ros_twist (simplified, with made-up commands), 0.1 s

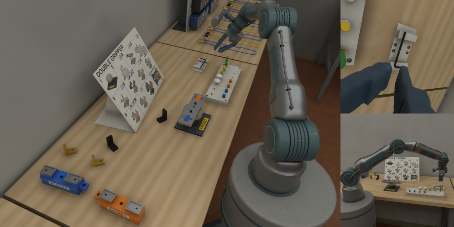R 565 -558 983, 49 11 -87, 85 19 50, 10. Base. Camera 11 661 1695, 42 -61 -67, -81 -59 3

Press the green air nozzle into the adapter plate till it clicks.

twist: {linear: {x: -0.102, y: -0.039, z: 0.040}, angular: {x: -0.19, y: 0.71, z: 0.08}}
gripper: {position: 0.010}
cmd_vel: {linear: {x: 0.000, y: 0.000}, angular: {z: 0.00}}
